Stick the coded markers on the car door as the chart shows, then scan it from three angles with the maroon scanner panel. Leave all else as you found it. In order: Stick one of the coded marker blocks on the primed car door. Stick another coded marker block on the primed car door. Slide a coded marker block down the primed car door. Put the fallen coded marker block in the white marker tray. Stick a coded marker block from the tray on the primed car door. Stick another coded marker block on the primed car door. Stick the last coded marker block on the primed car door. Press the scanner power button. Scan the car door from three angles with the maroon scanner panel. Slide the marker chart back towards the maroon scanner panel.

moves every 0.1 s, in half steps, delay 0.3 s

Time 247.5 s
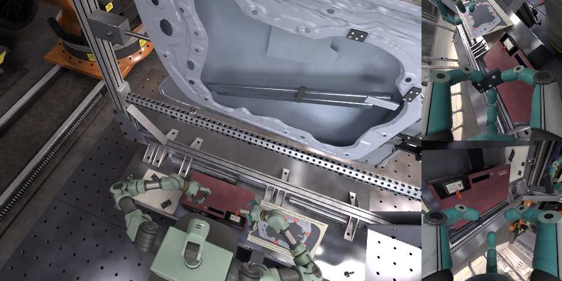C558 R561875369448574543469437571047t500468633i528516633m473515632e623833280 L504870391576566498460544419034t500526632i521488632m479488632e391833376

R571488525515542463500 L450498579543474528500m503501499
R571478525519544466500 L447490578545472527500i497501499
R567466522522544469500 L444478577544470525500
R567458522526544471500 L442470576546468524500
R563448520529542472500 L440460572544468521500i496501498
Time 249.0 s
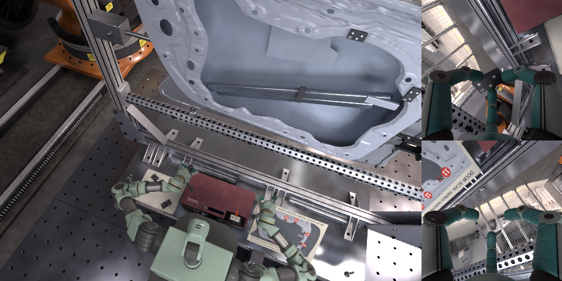C558 R595866381529564571484430569047t500468633i528516633m473515632e619840283 L479866428528564571466576445034t500527632i521488632m479489632e393835376

Lt500500499
Lt500499500 B500502500
B500504500
B500506500
Lm503500499 B500507500
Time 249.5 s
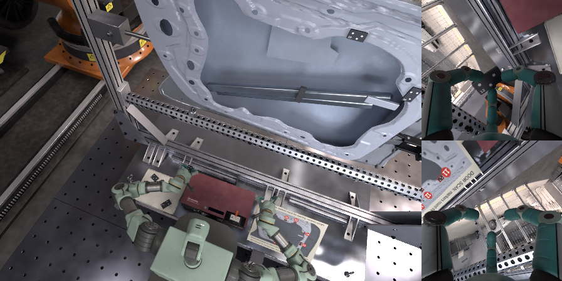C558 R595866381528564571484430569047t500468633i528516633m473515632e619840283 L479866428528564571466576445034t500526631i522489632m479489632e393835376

B500509500
B500510500
B500511500
B500511500
B500511500
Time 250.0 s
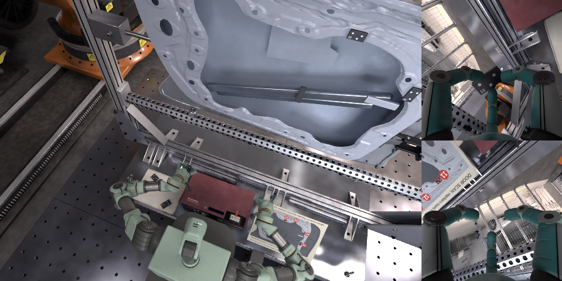C558 R592866382528564571484430569047t500468633i528516633m473515632e616840284 L476866429528564571466576445033t500526631i522489632m479489632e390835377

B500511500
B500511500
B500510500
B500509500
B500508500
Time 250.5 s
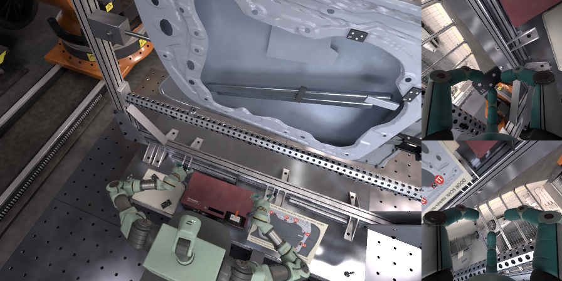C558 R587866384528564571484430569047t500468633i528516633m473515632e610840286 L471866431528564571466576445033t500526631i522489632m479489632e384835380

B500507500
B500505500
hold
B500502500
B500506500
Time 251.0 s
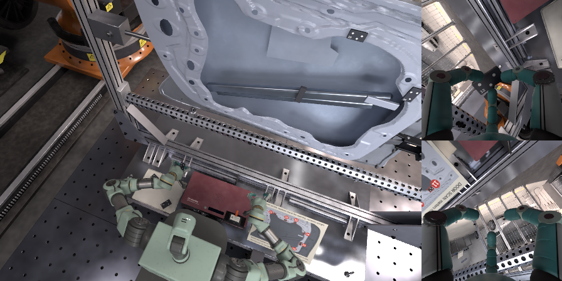C558 R583866386528564571484430570047t500468633i528516633m473515632e607840287 L467866432528564571466576445033t500526631i522489632m479489632e381835381

B500515499
B500527499
B500539500
B500550500
B500558500
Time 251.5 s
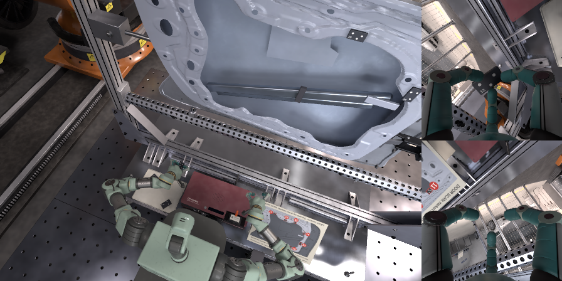C558 R581866386528564571485430569047t500468633i528516633m473515632e604840288 L465866433528564571465576445033t500526631i522489632m479489632e378835382

B500565499
B500569499
B500572499
B500573500
B499572500
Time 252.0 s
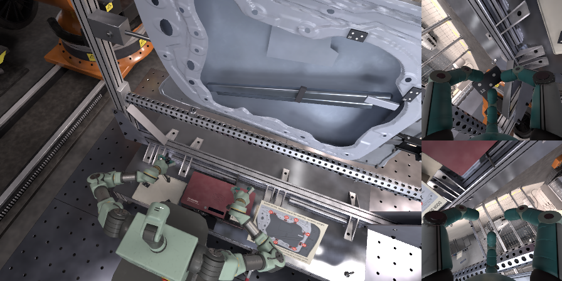C558 R554866397528564571485430569047t500468633i528516633m473515632e574840300 L438866444528564571465576445033t500526631i522489632m479489632e349835395

B499569500
B500563500
B500556500
B500546499
B500536499
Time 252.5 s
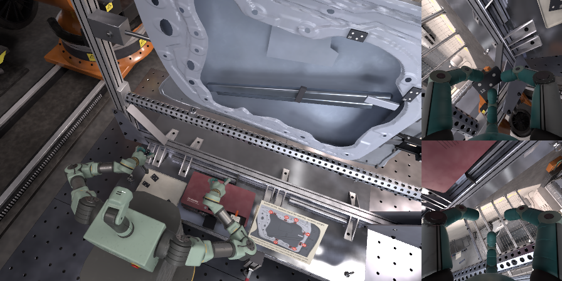C558 R524866409529564571485430570047t500468633i528516633m473515632e548840310 L409866456529564571466576445033t500526631i522489632m479489632e323835405

B500525500
B500513500
hold
hold
hold
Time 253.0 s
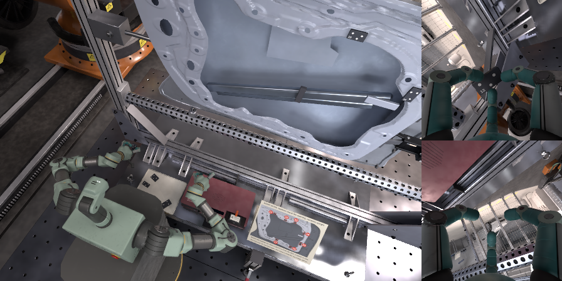C558 R504866417529564571485430570047t500468633i528516633m473515632e528840318 L389866464529564571466576445033t500526631i522489632m479489632e303835414

hold
hold
hold
hold
hold
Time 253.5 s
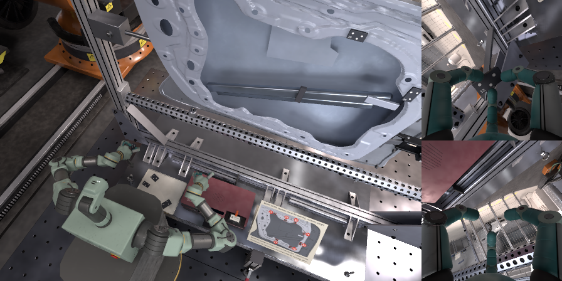C558 R504866417529564571485430570047t500468633i528516633m473515632e527840319 L388866465529564571465576445033t500526631i522489632m479489632e302835414

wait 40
L516546496480496501500
L534594492461490502500
L550636484443486502500
L556644474438486502500
L557642463436486503500
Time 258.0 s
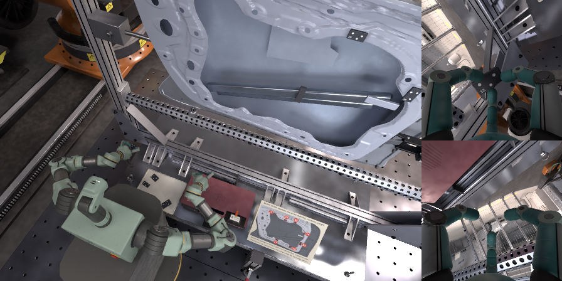C558 R504866417529564571485430570047t500468633i528516633m473515632e527840319 L388867465528565570465575444033t500526631i522489632m479489632e302835414

L560636450436484505500
L561628438435484508500
L564620430436482510500
L563610420435482512500
L564600412436482516500
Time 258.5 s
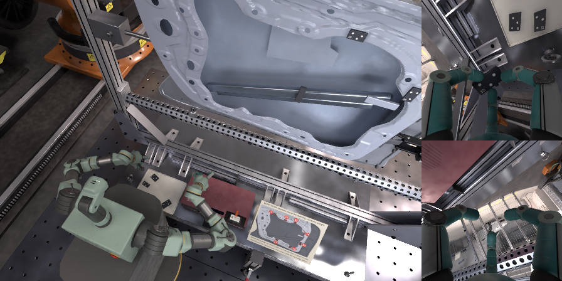C558 R504866417529564571485430570047t500468633i528516633m473515632e527840319 L399897458521590539472544415033t500526631i522489632m479489632e319845416

L563584406437482518500
L560574405441480520500
L553566413445480520500
L543568425455482518500
L527580451470488512500
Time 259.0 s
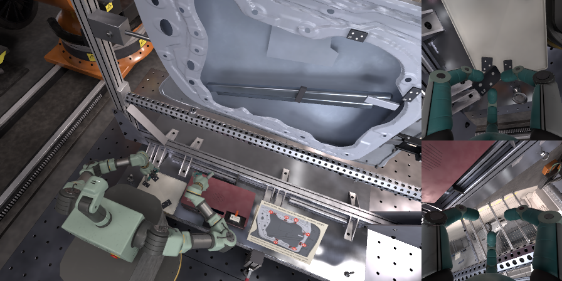C558 R504866417529564571485430570047t500468633i528516633m473515632e527840319 L412921441510599496482498402033t500526631i522489632m479489632e342853417

L512594474
L502594490
L496582497
L497558499
L496538502
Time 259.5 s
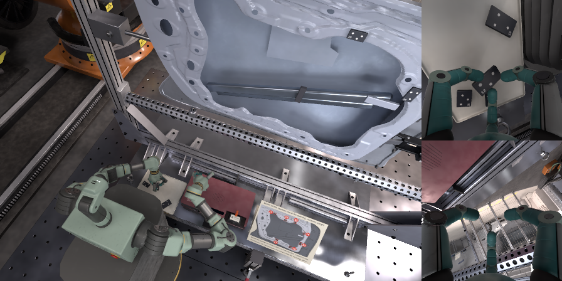C558 R504866417529564571485430570047t500468633i528516633m473515632e527840319 L421937426500595468495468406033t500526631i522489632m479489632e363857412

L498524501
L498518501
L497512499
hold
L499498498
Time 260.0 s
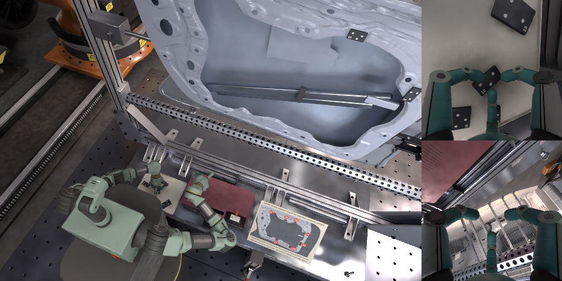C558 R504866417529564571485430570047t500468633i528516633m473515632e527840319 L421950426500595467495467406033t500526631i522489632m479489632e373858407

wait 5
L497496499
hold
hold
hold
hold
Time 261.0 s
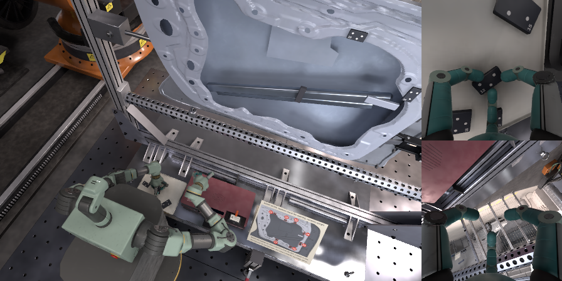C558 R504866417529564571485430570047t500468633i528516633m473515632e527840319 L420952426500595468495468405033t500526631i522489632m479489632e375858407

Lt500502500i499499499m501499499
Lt500504501i503497500m497497500
Lt500505501i505496500m494496501
Lt500504501i505496501m494496501
L497496499
hold
L497494499
L499488498
L499472498
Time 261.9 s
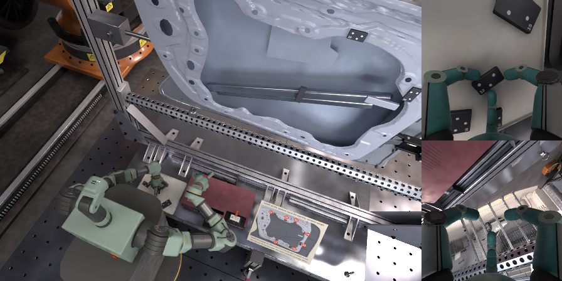C558 R504866417529564571485430570047t500468633i528516633m473515632e527840319 L420952426500595468495468405046t500531633i526484633m473485632e375858407

L499452498
L497424499
L497408499e440486532
L497426499
L497456499
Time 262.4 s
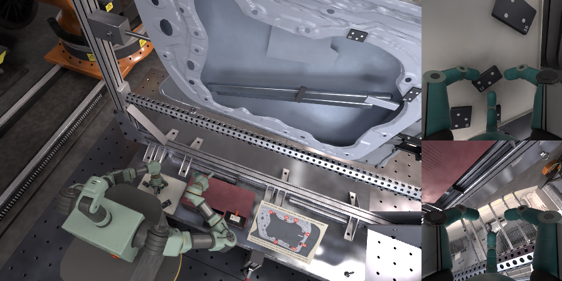C558 R504866417529564571485430570047t500468633i528516633m473515632e527840319 L420949426500595468495468405047t500531633i527484633m472484633e371858408

hold
hold
hold
hold
L498496501506522495500
